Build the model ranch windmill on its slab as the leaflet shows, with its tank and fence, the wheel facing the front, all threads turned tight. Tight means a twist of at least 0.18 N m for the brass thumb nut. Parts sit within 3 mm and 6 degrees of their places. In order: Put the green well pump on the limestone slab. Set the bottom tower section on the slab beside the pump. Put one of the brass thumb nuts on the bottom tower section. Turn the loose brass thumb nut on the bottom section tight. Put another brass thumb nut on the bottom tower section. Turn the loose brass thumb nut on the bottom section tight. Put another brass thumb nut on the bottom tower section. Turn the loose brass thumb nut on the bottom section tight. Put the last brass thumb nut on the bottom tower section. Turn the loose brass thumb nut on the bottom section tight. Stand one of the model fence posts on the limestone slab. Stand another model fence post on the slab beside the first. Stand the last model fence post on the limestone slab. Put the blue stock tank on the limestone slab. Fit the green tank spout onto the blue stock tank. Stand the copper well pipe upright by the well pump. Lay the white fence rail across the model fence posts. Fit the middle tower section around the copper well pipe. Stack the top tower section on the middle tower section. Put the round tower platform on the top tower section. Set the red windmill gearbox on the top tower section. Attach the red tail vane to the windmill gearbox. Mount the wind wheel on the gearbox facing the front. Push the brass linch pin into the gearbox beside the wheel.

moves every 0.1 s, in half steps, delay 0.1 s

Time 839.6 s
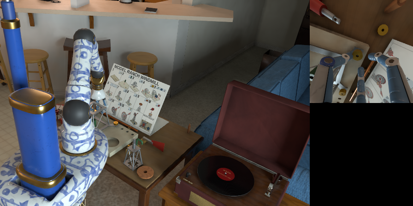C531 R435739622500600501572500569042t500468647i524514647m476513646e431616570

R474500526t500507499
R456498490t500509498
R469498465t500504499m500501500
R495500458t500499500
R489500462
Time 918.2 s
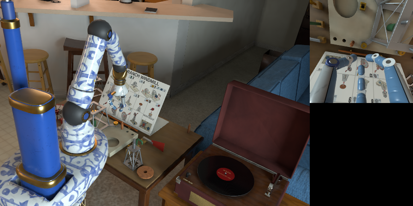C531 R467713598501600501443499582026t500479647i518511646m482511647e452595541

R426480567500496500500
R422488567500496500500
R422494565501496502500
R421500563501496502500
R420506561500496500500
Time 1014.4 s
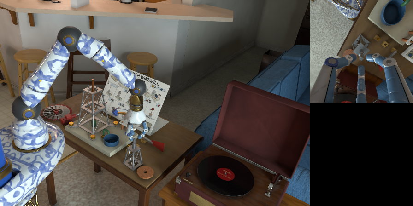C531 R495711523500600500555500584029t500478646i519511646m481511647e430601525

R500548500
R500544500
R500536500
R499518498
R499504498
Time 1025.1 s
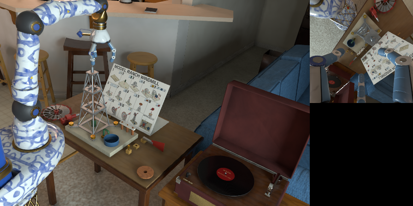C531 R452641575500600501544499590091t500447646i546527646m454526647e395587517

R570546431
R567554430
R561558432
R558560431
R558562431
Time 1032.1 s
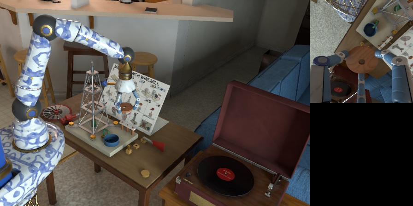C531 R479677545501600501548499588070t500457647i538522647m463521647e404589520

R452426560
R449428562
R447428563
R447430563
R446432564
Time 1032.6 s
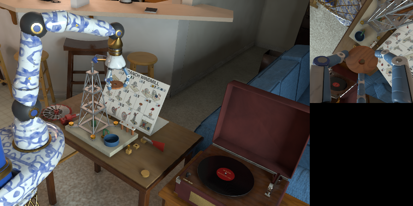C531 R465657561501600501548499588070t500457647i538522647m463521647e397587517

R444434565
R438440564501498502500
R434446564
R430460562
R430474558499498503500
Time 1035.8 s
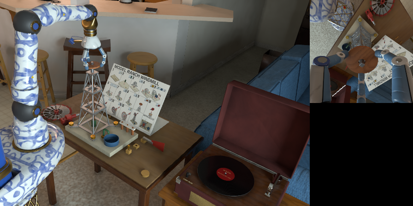C531 R436651588505600502545496589070t500457647i538522647m463521647e391586519

R497504499502500487500
R500502500
R501502502499500498500
R503502501498500501500
R503502501500500504500
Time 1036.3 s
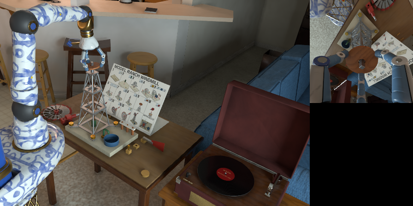C531 R436653588512599502544493589070t500457647i538522647m463521647e390586516

R503500501500500507500
R503502501499500510500i484491496m513494497
R503504501498500513500
R502504499498500513500
R502506499
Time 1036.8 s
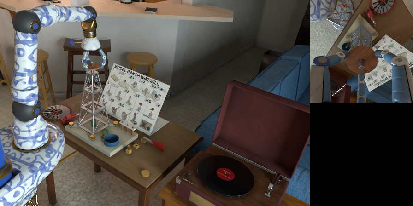C531 R437653588503600501544497590070t500457647i538522647m463521647e392587519

R500510500499500506500
R500510500
R502510499
R499510498
R500510500
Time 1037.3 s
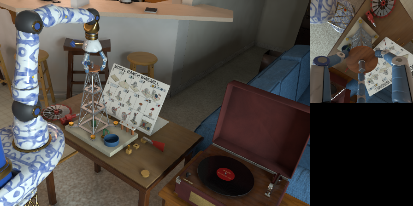C531 R436656588500600501545499590070t500457647i538522647m463521647e393587520

R500510500
R500510500
R500508500
R500508500
R500510500
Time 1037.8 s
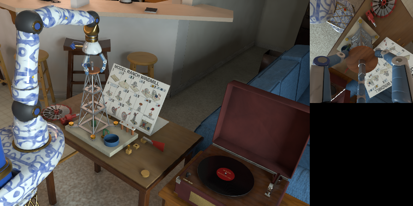C531 R437659588500600501544499590070t500457647i538522647m463521647e393587520

R500508500
R500504500
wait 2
Rt500506499i491495498m508496499
Rt500501500i498499500m501499500
Rt500499500i501500500m499500500
Rt500498500i501501500m499501500
Rt500498500i501501500m499501500
Rt500497500i502501500m498501500
Rt500495500i505503500m495503500
Ri504502500
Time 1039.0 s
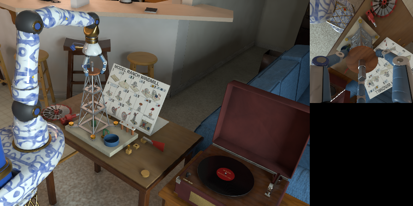C531 R437660588500600501544499590077t500454647i541524647m460523647e393587521

Rt500497500i502501500m497502500
hold
hold
hold
R500490500
R500470500
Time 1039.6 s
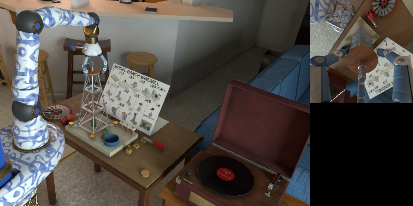C531 R437659588500600501544499590084t500450647i543525647m457525647e393587520

R500452500
R500440500
R500442500
R500456500
R500470500
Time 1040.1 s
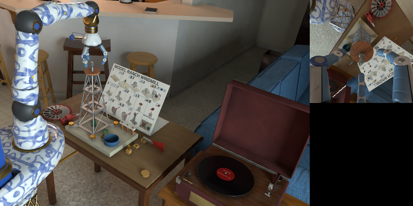C531 R436646588500600501545499590084t500450647i543525647m457525647e392587520

hold
hold
hold
R500500500
R494502506500496500500t500505500i496498500m504498500
R477510519500486500500t500510500i491495500m509495500
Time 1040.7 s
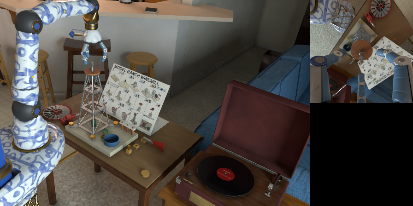C531 R436644588500600501544499590084t500450647i543525647m457525647e392587520

R457520534500472500500t500512500i490494500m510494500
R437534543500460500500t500512500i490494500m510494500
R424550545500450500500t500502499i497498499m503499499
R419572536501442502500t500506498i492496498m508496498
R422588522501438502500t500503500i497498500m503498500
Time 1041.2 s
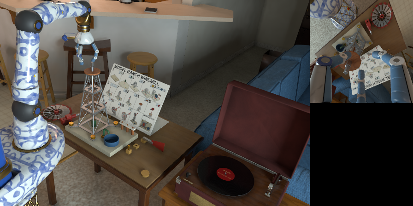C531 R422653598500600500511500599059t500463646i532519646m468519646e391587524

R431600510503440501500t500503500i497498500m503498500
R442608501503442501500t500499501i501500501m499500501
R451614497500444500500t500501500i498499500m502499500
R457616496500446500500t500506499i492496498m508496498
R460616496501446502500t500501500i499499500m501499500
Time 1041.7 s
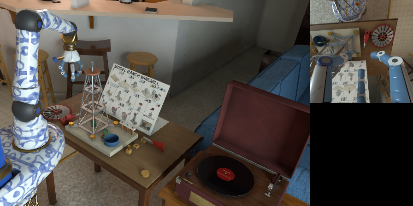C531 R405682601500600500457500590051t500467646i529517646m471517646e390589529

R464618494503444501500
R467618497502444499500
R470616497500448500500i502501501m498501501e503528566
R477610498501450502500e504532568
R483596496503456501500
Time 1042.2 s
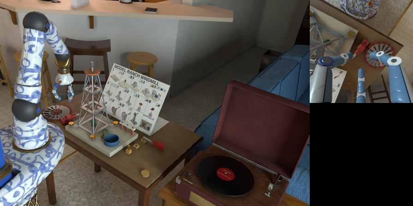C531 R396714600500600500419500558049t500467646i528516647m472516647e392595545

R489580497503464501500
R493564497502474499500
R497550499502484499500
R498532501
R500514500
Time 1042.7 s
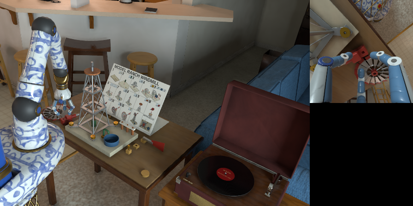C531 R394732600500600501406500535050t500467646i529516647m471516647e394602555

R502502499500500500500
hold
R500500500
hold
hold
hold
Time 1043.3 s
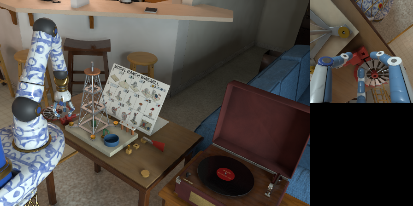C531 R394734600500600501406500535050t500467646i529516647m471516647e394603557

R502514499
R503528501
R501534502
R500534500
R500530500
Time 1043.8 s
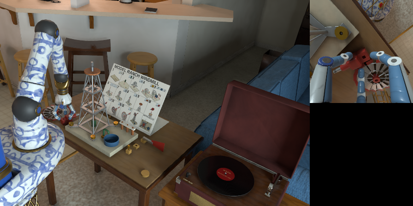C531 R394741600500600500406500535050t500467646i529516647m471516647e394607562

R500522500
R499512498
hold
R500500500
hold
Rt500502501i497499500m503499500
Rt500504501i495497500m505497500
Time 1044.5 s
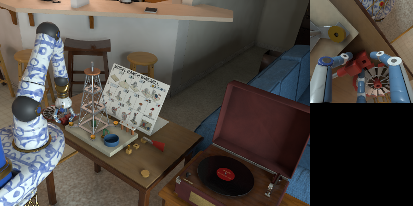C531 R394744600500600501406500535050t500467646i529516647m471516647e394609564

Rt500505500
Rt500506500i495497500m505497500
Rt500506500i495497500m505497500
Rt500505500i498499500m505497500
Rt500501500m505497500
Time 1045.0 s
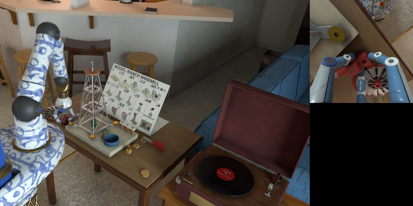C531 R394744600500600501406500535037t500474647i524513647m477513647e394609564

Rt500504498i495497498m504498498
Rt500508497i489494496m509495496
Rt500511496i486492494m511494494
Ri488493495m510493495
Ri491494496
Rm509492495
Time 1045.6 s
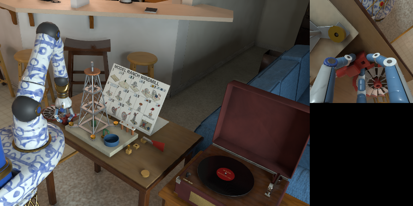C531 R394744600500600501406500535031t500476647i520511646m481512646e394609564

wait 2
R500476500500504500500
R502450499500512500500
R503432501500524500500
R502422503500538500500t500510496m509491495
R503404508500550500500t500511495i490494495m511490494
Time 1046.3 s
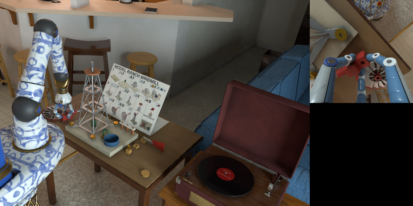C531 R394733600501600501412500547030t500476647i519511646m480512646e393601555

R504386510500560500500t500512495i489493495m512489493
R506380513498566501500t500513495i488493495m513488493
R507382515498568501500
R509382515498570501500i489494495
R510386513498570501500
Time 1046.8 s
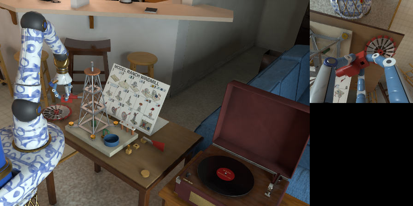C531 R395703603500600501452499588030t500476647i518511646m480511646e388591536

R515388512500570500500
R516392511499570498500
R521398508497570499500
R526400505498570501500i491493495m514488492
R533406501500568500500
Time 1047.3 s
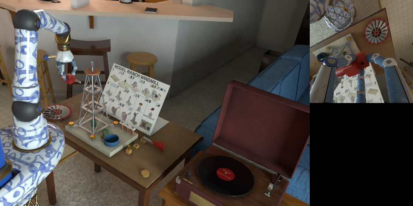C531 R400673605500600501515499599030t500476647i518511646m479511646e387588527

R540408496499570498500
R544414491497570499500
R551416487498568501500
R560420484500570500500
R567428480499570498500
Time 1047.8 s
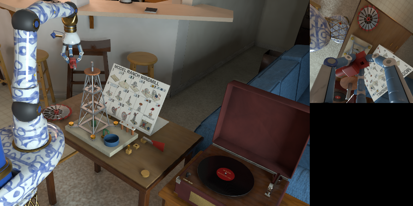C531 R411649602500600502572499569030t500476647i518510645m479511646e388587524

R577434476499570498500i492494496
R580442474500568500500
R580458474500564500500
R574476475497556499500
R558496480497550499500
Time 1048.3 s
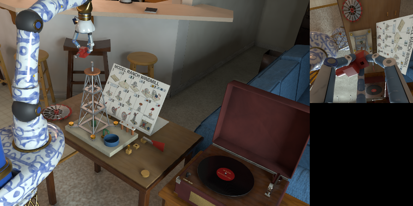C531 R432634595500600502599500514030t500476647i518510645m479511646e392588526

R541514486500540500500
R521524492500524500500
R508528497499510498500t499514494i493494497m514487492
R502520499
R499506498500500500500
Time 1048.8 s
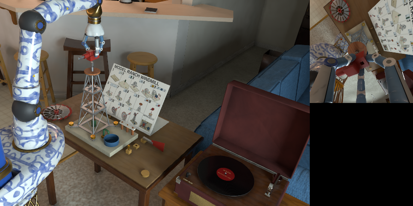C531 R439639592500600501599500488030t500476647i518510646m479511646e393588526

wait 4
Rt499514494i494495497
hold
hold
R501500502498500501500
R503504505495498503500
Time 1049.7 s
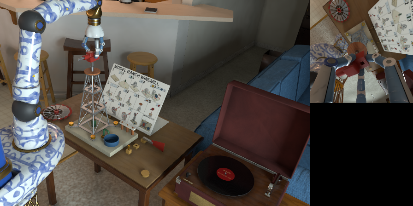C531 R439640592500600501599500488030t500476647i518510646m480511646e393588527

R504506510490496504500
R503508512488498503500
R501508509487498501500
R501506506488498500500t499514494i495495498
R499504503492500498500
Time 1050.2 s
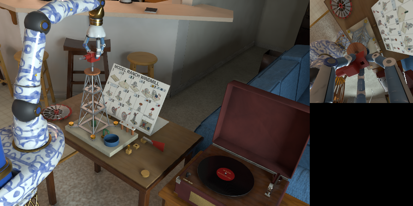C531 R440641594498600491600501490030t500476647i518510646m480511646e396591535

R500504500
hold
R502500496
R501500494501500502500
R500500496506500501500
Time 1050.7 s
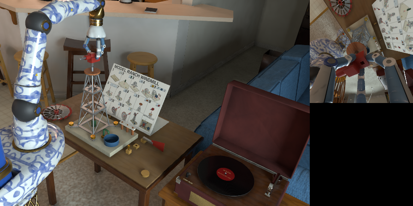C531 R440642594498599489600501490030t500476647i519510646m480511646e396591535

R501500497507500500500
R501500497507500500500
R499502498507500503500
R499504498506500501500
R500508500503500501500
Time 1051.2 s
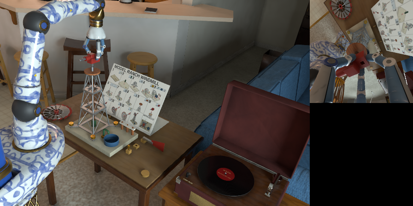C531 R440643593497600495599502490030t500476647i519510646m480511646e395590531

R500508500503500501500
R500508500
R500508500
R498508501
R500508500
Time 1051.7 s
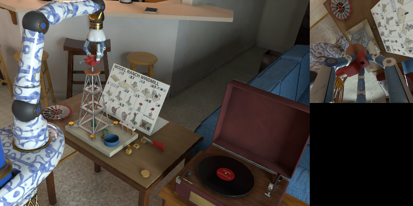C531 R440646594497600496599503490030t500476647i519510646m480511646e395590531

R500508500
R500508500
R500508500
hold
hold
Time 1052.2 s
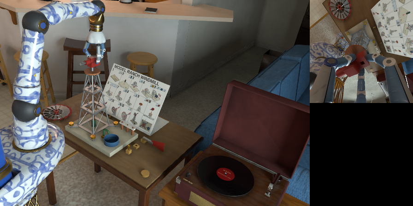C531 R440648594497600496599503490030t500476647i519510646m480511646e395589530

hold
Rt499508497i497497499m508492496
Rt500501500i499500500m501498500
Rt500499500i501500500m499500500
Rt500499500i501501500m499501500
Rt500498499i502501499m499501499
Rt500498500i503501500m498501500
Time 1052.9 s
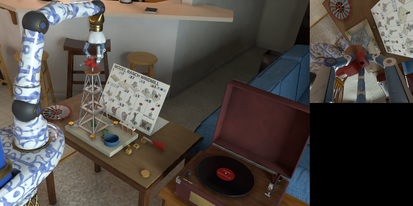C531 R440648594497600497599503490034t500474647i520511646m478513647e395589530

Rt500496500i504502500m496501500
Rt500498500m497501500
Ri503502500
Ri502502500
Rm500501500
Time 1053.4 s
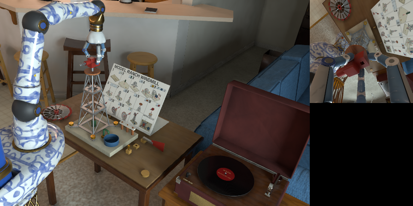C531 R440648594497600497599503490042t500471647i525514646m475514647e395589530

hold
R500492500
R501472502
R501460502t500499500
R501462502
R501470502
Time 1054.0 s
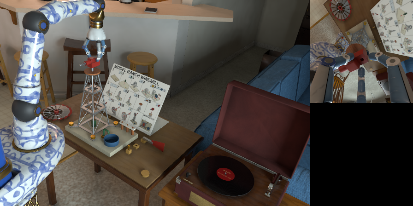C531 R440642594497600497599502490042t500471647i525514646m475515647e395590531

hold
hold
R500500500
hold
R503496493500498500500t500504500i497498500m504498500
R511486477500496500500t500505500i496498500m504497500
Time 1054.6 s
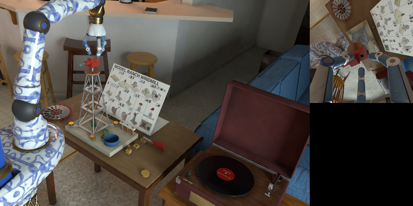C531 R440639594497600496599503490043t500470647i525514646m475515647e395590531

R526482458502494499500t500505500
R542488446503488501500t500502499i497499499m503498499
R558504445503484501500t500501500i499500500m501500500
R574526452504482500500t500503499i497498499m504498499
R580548462504480500500t500507498i492495497m509495497
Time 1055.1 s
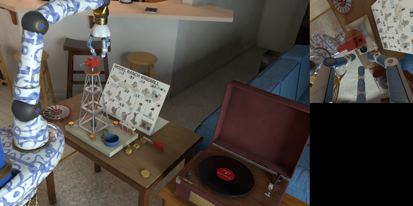C531 R451638582497600499600503501033t500475646i521512646m479512646e397589526

R582562473504478500500t500511496i487492494m513492494
R581570478503476498500t500498501i502501501m497502501
R578576482503476498500
R575578484503476498500
R573580485502476499500
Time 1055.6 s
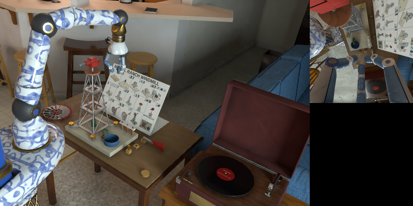C531 R472656575497600501598502522027t500478646i518511645m482511646e407592532

R570582485502476499500
R568584484503474498500
R563586484503474498500e545530526
R562590485502474496500
R559592489502474496500
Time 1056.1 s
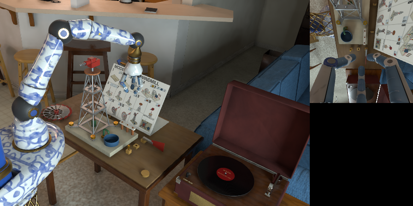C531 R490678570497600502590502545032t500476646i521512646m479512647e421601539

R556592489503474498500
R554594488503474498500
R549596491502474499500
R545598493502472499500
R542600495503472498500
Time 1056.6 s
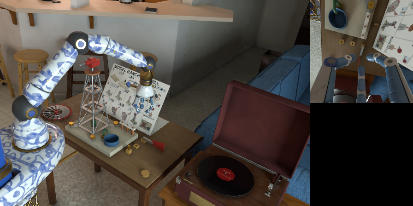C531 R505704567497600503576501565032t500476646i521512646m479512647e437614542

R536596497503474498500
R525584499502478499500
R517570501502482499500
R508552502
R503536501501496497500
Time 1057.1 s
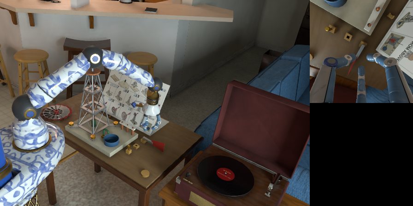C531 R513726566496600503561500579032t500476646i521512646m479512647e447627543

R500518500
hold
hold
hold
hold
R501518502
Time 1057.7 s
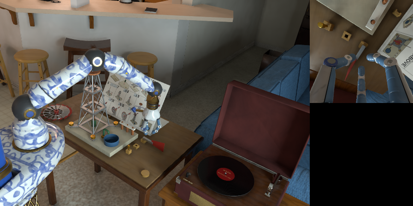C531 R513730566497600503560499580032t500476646i521512646m479512647e448627543

R501536502
R501546502
R498546501502502499500
R498542501
R498532501
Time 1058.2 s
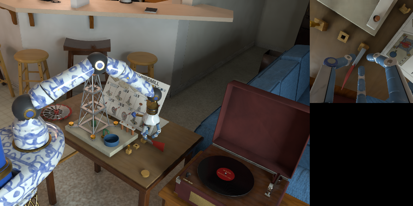C531 R513740566497600504560499580032t500476646i521512646m479512647e451633545

R500518500
hold
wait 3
Rt500502500i498499500m502498500
Rt500505500i497498500m504497500
Ri496498500
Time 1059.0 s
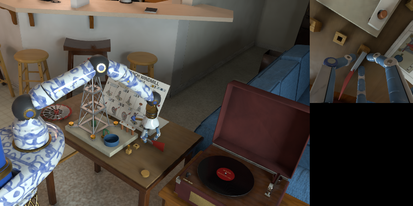C531 R513743566498600504561499580030t500477646i520512646m480512647e451635545

Rt500505500i496498500m504498500
Rt500505500i496498500m505498500
Rt500505500i496498500m504498500
Rt500499500i496498500m505497500
Rm505497500
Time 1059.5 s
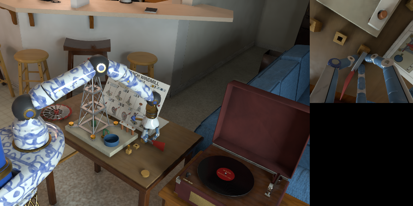C531 R513743566498600504561499580018t500483647i515509646m486509647e451635545

Ri496497500m505496499
Ri496497500m505496499
Rm505496499
Ri496497500m500499500
Ri495497500
